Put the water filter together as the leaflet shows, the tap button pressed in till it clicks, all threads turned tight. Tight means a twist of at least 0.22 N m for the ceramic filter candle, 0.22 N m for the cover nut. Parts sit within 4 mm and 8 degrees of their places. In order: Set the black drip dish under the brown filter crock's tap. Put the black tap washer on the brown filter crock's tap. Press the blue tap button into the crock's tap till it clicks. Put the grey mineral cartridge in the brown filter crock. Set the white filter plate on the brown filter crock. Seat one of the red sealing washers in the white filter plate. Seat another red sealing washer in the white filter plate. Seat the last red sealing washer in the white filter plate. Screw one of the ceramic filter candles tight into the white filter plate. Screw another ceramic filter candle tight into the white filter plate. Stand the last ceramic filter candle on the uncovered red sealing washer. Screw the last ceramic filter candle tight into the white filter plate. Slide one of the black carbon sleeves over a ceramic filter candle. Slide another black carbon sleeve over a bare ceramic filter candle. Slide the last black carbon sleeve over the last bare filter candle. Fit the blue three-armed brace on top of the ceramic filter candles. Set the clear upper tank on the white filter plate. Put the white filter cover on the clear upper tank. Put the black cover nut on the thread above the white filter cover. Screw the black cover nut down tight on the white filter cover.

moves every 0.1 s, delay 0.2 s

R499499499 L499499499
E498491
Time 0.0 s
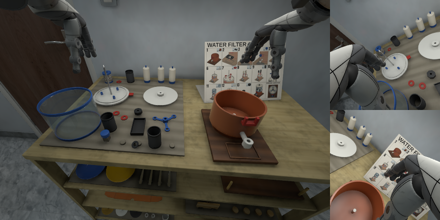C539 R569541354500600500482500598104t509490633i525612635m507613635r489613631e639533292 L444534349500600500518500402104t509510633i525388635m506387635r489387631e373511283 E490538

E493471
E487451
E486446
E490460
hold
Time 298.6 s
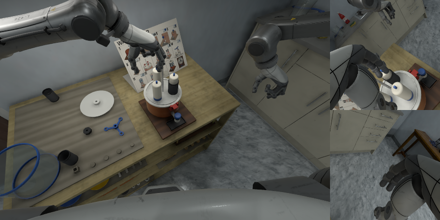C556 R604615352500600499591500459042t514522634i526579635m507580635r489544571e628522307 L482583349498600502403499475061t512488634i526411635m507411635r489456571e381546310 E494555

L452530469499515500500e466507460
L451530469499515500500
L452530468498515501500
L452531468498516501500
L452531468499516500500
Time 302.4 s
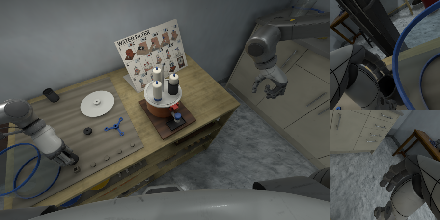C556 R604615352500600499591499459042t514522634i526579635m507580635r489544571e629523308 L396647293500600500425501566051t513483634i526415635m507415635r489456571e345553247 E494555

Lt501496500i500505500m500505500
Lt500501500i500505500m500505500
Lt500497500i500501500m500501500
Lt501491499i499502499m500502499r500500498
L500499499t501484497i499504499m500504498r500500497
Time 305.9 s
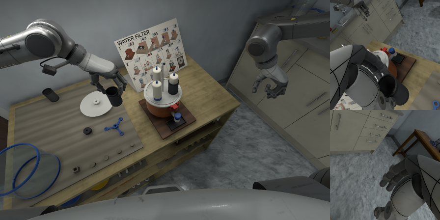C556 R604615352500600499591499459042t514522634i526579635m507580635r489544571e629522307 L451600343499600498401499488042t514479634i526421636m507421635r489453560e359550285 E494556

L540473535502482499500t500486497i500507498
L540473535502482500500t500486498
L540477534501482500500t500486498
L540482535501482500500t500486498
L537490532502484500500t500485497
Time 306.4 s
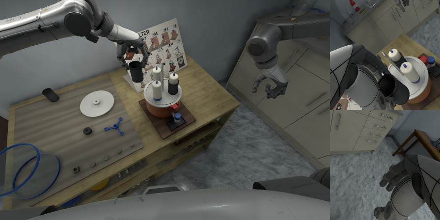C556 R604615352500600499591499459042t514522634i526579635m507580635r489544571e628522307 L473586363499600498410498456042t514479634i526422635m507421635r489453560e375547305 E494555

L530499526502486499500t500485497
L520506518501490499500t500485497
L510508510502494500500t500486497
L503506504t500486498
Lt500486498
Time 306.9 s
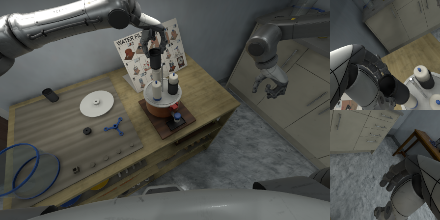C556 R604615352500600499591500459042t514522634i526579635m507580635r489544571e628522307 L490584377500600497424499435042t514479634i526421635m507421635r489453560e393546318 E494556

Lt500486498
Lt500485497
Lt500485497
Lt500485497
Lt500486497
L498499498t500486497
Lt500486497
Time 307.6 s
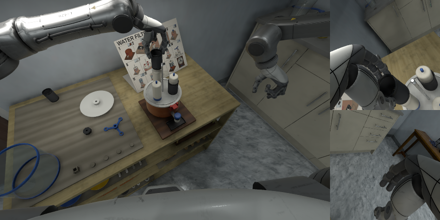C556 R604615352500600499591500459042t514522634i526579635m507580635r489544571e628522307 L490585378500600499425499434042t514479634i526422635m507421635r489453560e394547319 E494555

L498499499t500486498
Lt500486498
Lt500486498
Lt500485497
L499502498t500485497
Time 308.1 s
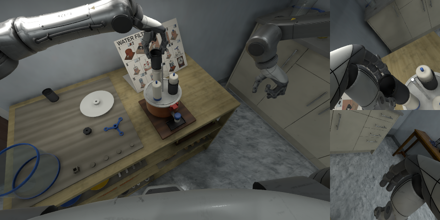C556 R604615352500600499591500459042t514522634i526579635m507580635r489544571e628522307 L490585378500600499425499434042t514479634i526422635m507421635r489453560e394547319 E494555

L499505498500500501500t500485497
L500510498t500486497
L500513498501500501500t500486497e502504501
L499518498t500486497
L498521499t500486498
L499525498t500486498
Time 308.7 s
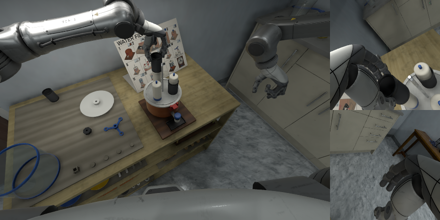C556 R604615352500600499591500459042t514522634i526579635m507580635r489544571e628522307 L490590378499600499425498434042t514479634i526422635m507421635r489453560e394549319 E494555

L499526498t500486498
L499527499t500485497
L499526499t500485497
L499525498t500485497
L499522498t500485497
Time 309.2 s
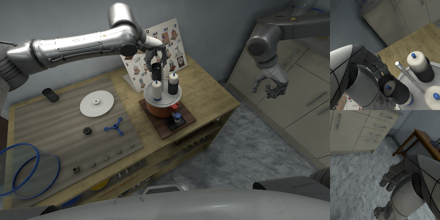C556 R604615352500600499591500459042t514522634i526579635m507580635r489544571e628522307 L490603378498600500425499434042t514479634i526422635m507421635r489453560e394557318 E494555

L499515499t500486498
L500508499t500486498
Lt500486497
Lt500485497
Lt500485497
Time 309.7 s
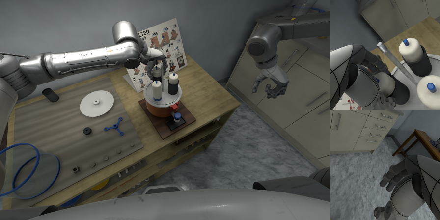C556 R604615352500600499591500459042t514522634i526579635m507580635r489544571e628522307 L490614378498600500425499434042t514480634i526422635m507421635r489453560e395564317 E494555

Lt500485497
Lt500489499i499505500m500505499
Lt500496500i500502500m500502500
Lt500501500i500499500m500499500
hold
Li500499500m500499500
Lt500500499i500499500m500499500
Lt500502500i500497500m500497500
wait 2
Lt500499500i500499500m500498500r500502504
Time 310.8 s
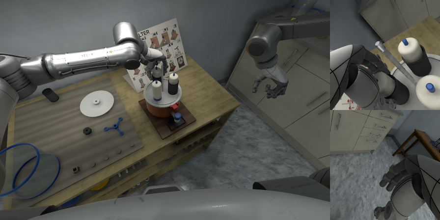C556 R604615352500600499591500459042t514522634i526579635m507580635r489544571e628522307 L490614378499600500425499434048t513483634i527419635m507418635r489453560e395564317 E494556

Lt500500501i499498500m500498500r500503507
L499495499t500503500i499495500m500495500r500503507
L499489499r500501506
L499480498r500500504
L498473498r500500503
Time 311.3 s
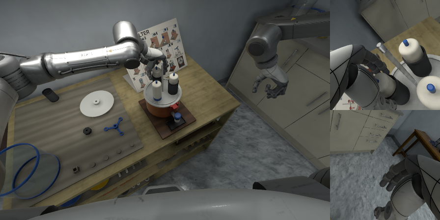C556 R604615352500600499591500459042t514522634i526579635m507580635r489544571e628522307 L490613378498600500425499434054t513485634i526414635m507414635r489456567e395564317 E494556

L495467499
L491467499500499500500t500501500i500498500m500499500
L479473499500497500500t500502500m500498500e488482495
L465483499499496500500e477486487
L452495500500495499500e469492480
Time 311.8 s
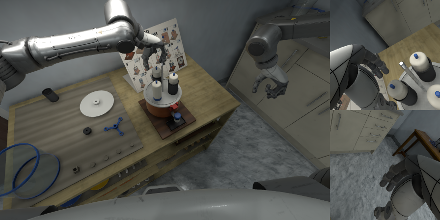C556 R604615352500600499591500459042t514522634i526579635m507580635r489544571e628522307 L487598378499600500425499433059t513487634i526412635m507412635r489456571e392556317 E494556

L443505500500494500500e466499475
L439512500500493500500
L439516501500493500500
L440518500499493500500
L441518500500493500500
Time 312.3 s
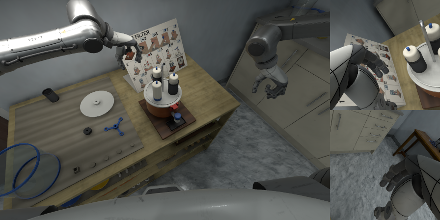C556 R604615352500600499591500459042t514522634i526579635m507580635r489544571e629522307 L459599378499600500433500425061t512488634i526411635m507410635r489456571e376553305 E494555

L441518500500494500500
L440519500500494500500
L440518501500493500500e483499475
L440518501500493500500e486498478
L440518500500493501500e488499480
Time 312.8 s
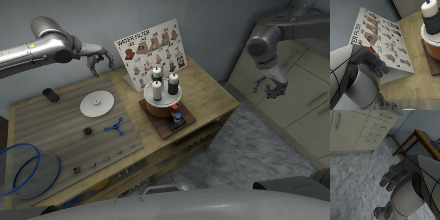C556 R604615352500600499591500459042t514522634i526579635m507580635r489544571e629522307 L427610379500600500443500418061t512488634i526411635m507410635r489456571e361555288 E494556

L441519500500493501500e490499482
L441518500500493500500e492502484
L441517500500493500500e494502487
L440518500500493500500
L441518501501493501500
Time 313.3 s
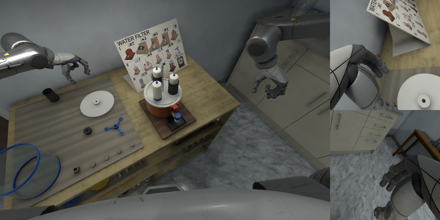C556 R604615352500600499591500459042t514522634i526579635m507580635r489544571e629522307 L394620380500600499454499411061t512488634i526411635m507410635r489456571e354554276 E494555

L441518501501493501500
L441517500500493501500
L442517500500493500500
L443518500500493500500
L449517500501494501500
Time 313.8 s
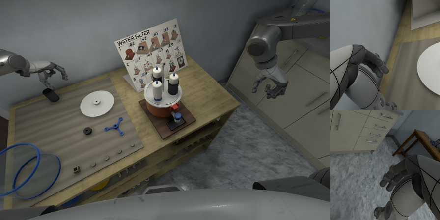C556 R604615352500600499591500459042t514522634i526579635m507580635r489544571e629522307 L361630380501600499466500406061t512488634i526411635m507410635r489456571e353557272 E494555

L457515500501495501500
L471511500500496501500
L485506500e508505511
L494501500e505501508
hold
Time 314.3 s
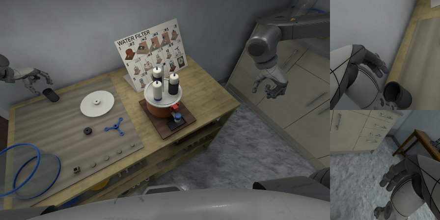C556 R605615352500600499591499459042t514522634i526579635m507580635r489544571e629522307 L338639381501600500475500403061t512488634i526411635m507410635r489456571e356565276 E494556

hold
L501499499
hold
L501502499
L502506499
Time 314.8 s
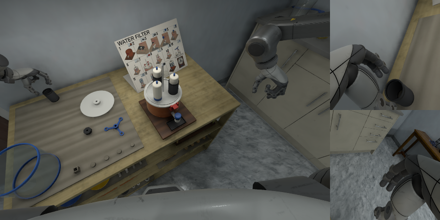C556 R604615352500600499591499459042t514522634i526579635m507580635r489544571e629522307 L337639381501600500475500403061t512488634i526411635m507410635r489456571e357564278 E494556

L502512499
L502515499500500501500t500497500i500502500m500502500
L502513499t501494500i500505500m500505500
L502508498i500505500
L502503498t501495500i500505500m500505500
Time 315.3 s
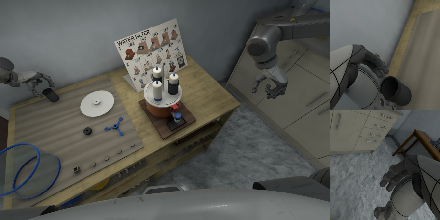C556 R604615352500600499591499459042t514522634i526579635m507580635r489544571e629522307 L337645381500600500475500403059t512487634i526412635m507411635r489456571e358568279 E494556

Lt501496500i500505500m500505500
Li500505500m500505500
Lt500497500i500505500m500505500
Lt500501500i500501500m500505500
Lt500497500m500501500
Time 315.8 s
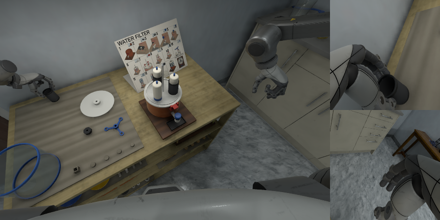C556 R604615352500600499591499459042t514522634i526579635m507580635r489544571e629522307 L337647381500600500475500403045t513481634i526420635m507419635r489456571e358569279 E494556

Lt501491499i500503500m500502499r500500498
L500498499t501484498i499506499m500504498r500500497
L500494499t501486498m499506498r500500497
L501489499t501486497i499508498m499508498r500500497
L501482499t501486497r500500497
L501477498t501486498r500500497
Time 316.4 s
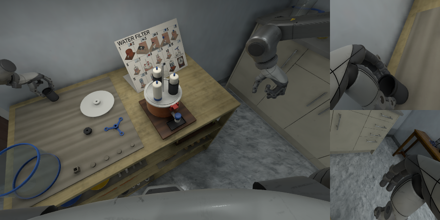C556 R604615352500600499591499459042t514522634i526579635m507580635r489544571e629522307 L337646381500600500475500403042t514479634i525421635m507420635r489456568e358569279 E494556

L501480498t501485497i499507499r500500497
L500486499t501485497r500499497
L501493500t501485497r500499497
L501497499t500485497
Lt500486498r500499498
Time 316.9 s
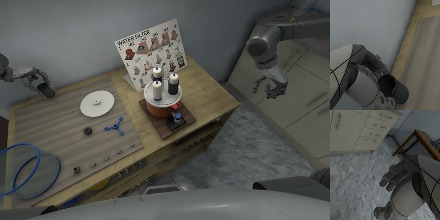C556 R604615352500600499591499459042t514522634i526579635m507580635r489544571e629522307 L337637381500600500475500403042t514479634i526421635m506421635r489456563e356564277 E494556

Lt500486498
Lt500486498r500499499
Lt500485497r500499499
L502499499t500485497
L503498499t500485497
Lt500485497
Lt500485497
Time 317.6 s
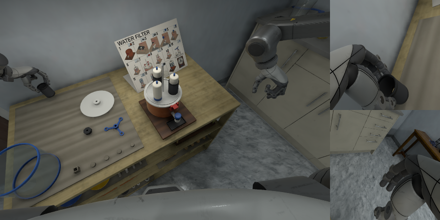C556 R604615352500600499591499459042t514522634i526579635m507580635r489544571e629522307 L337637381500600500475500403042t514479634i525421635m506421635r489454560e356564277 E494556

Lt500485497
Lt499485497
L504498498500499500500t499485497m501507499
L509495497t499485497e498493499
L519491496500499500500t499485497
L531486494500498500500t499485497m500507498
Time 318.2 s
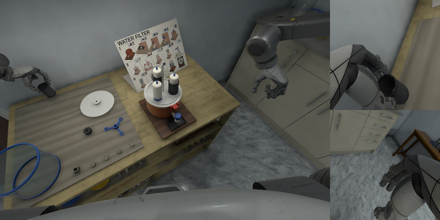C556 R604615352500600499591499459042t514522634i526579635m507580635r489544571e629522307 L339637381500600500476500403042t514479634i525421635m507421635r489454560e356563276 E494555

L542481492500497500500t499485497
L550478490500496500500t499485497
L555477490500496499500t499485497
L556477490500496499500t499485497
L555478490500496499500t499485497
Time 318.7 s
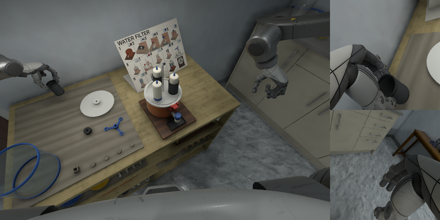C556 R604615352500600499591499459042t514522634i526579635m507580635r489544571e629522307 L359628377499600500481499402042t514479634i526421635m507421636r489454560e351554268 E494555

L555478490500497499500t499485497
L555477490499497499500t499485497
L555477490499496499500t499485497
L555478490499496499500t499485497
L555477491499496499500t499485497
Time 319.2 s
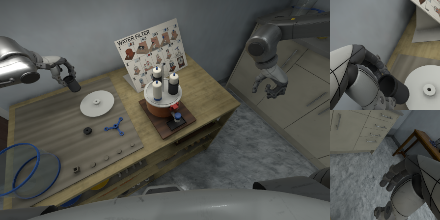C556 R604615352500600499591499459042t514522634i526579635m507580635r489544571e629522307 L390615372499600499489499401042t514479634i526421635m507421636r489454560e350551266 E494556

L555477491499496499500t499485497e511501525
L555477490499497500500t499485497e513499528
L555477490500497500500t499485497
L555477490500496499500t499485497
L554477490499496499500t499485497
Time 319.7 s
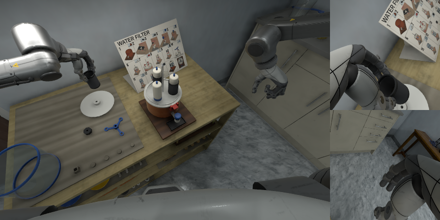C556 R604615352500600499591499459042t514522634i526579635m507580635r489544571e629522307 L420604368500600499496499400042t514479634i526421635m507421636r489454560e354552277 E494555

L554477490499497500500t499485497
L554477490499497500500t499485497
L555478490499496500500t499485497e536493542
L555478490499496500500t499485497e541490542
L555478490500496500500t499485497e546490541
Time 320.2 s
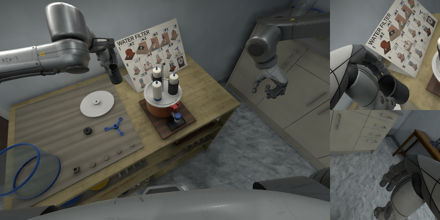C556 R604615352500600499591499459042t514522634i526579635m507580635r489544571e628522307 L450591363501600498504498400042t514479634i526421635m507421636r489454560e368553297 E494556

L554482489500497500500t499485497
L554486489499497500500t499485497e549489533
L549493491499497500500t498485497e545481527
L540501492500497500500t498485497e538481519
L527506494500498499500t498485497e525486511
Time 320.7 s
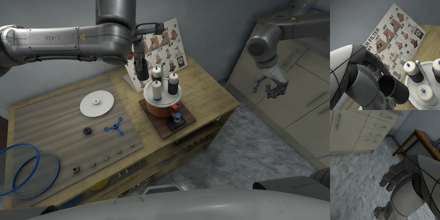C556 R604615352500600499591500459042t514522634i526579635m507580635r489544571e628522307 L480582358501600498511498401042t514479634i526421635m507421636r489454560e392547318 E494556

L514508496t498485497e512491505
L504505497t498485497e504497502
L500502498t498485497e502500500
Lt498485497
Lt498485497
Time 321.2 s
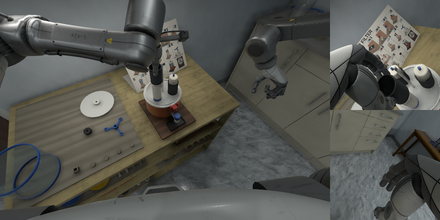C556 R604616352500600499591500459042t514522634i526579635m507580635r489544571e628523307 L491586356501600497514497401042t514479634i526421635m507421636r489454560e404541324 E494555

Lt498485497
Lt498485497
Lt498485497
L496500499t498485497
Lt498485497
Lt498485497
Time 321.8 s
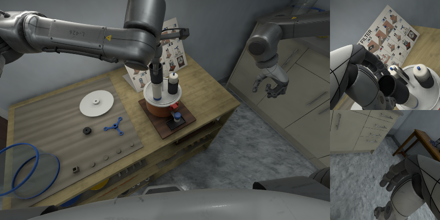C556 R604614352500600499591500459042t514522634i526579635m507580635r489544571e628522307 L491584356502600497514497401042t514479634i526421635m507421636r489454560e404539324 E494556

Lt498485497
Lt498485497
Re498497504 Lt498485497
L499501498500499501500t498485497
L499505498t498485497
L499510498500500501500t498485497
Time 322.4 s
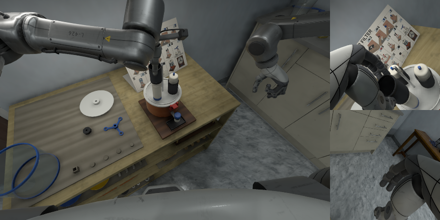C556 R604615352500600499591500459042t514522634i526579635m507580635r489544571e628522307 L490585356502600497514497401042t514479634i526421635m507421636r489454560e403539323 E494556

L500512499501500502500t498485497
L500516498t498485497
L499521498t498485497i500507499
L499524498t498485497
L499526499t498485497
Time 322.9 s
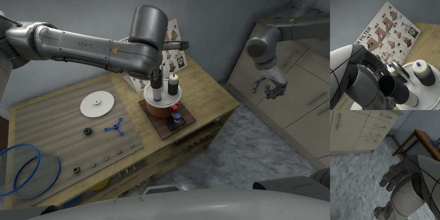C556 R604616352500600499591500459042t514522634i526579635m507580635r489544571e628523307 L490592356499600498515498401042t514479634i526421635m507421636r489454560e405543324 E494555

L499527499t498485497
L499526499t498485497e500516499
L499524498t498485497e501514499
L499523498t498485497e501513499
L499517499t498485497e501511499
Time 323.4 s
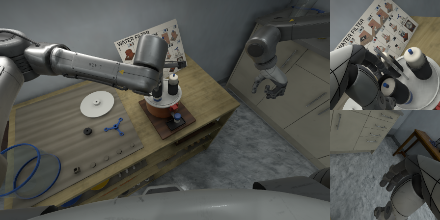C556 R604616352500600499591500459042t514522634i526579635m507580635r489544571e628523307 L490607356499600498514498401042t514479634i527421635m507421636r489454560e405553324 E494555

L499508499t498485497e500508499
L499503498t498485497
Lt498485497
Lt498485497
Lt498485497
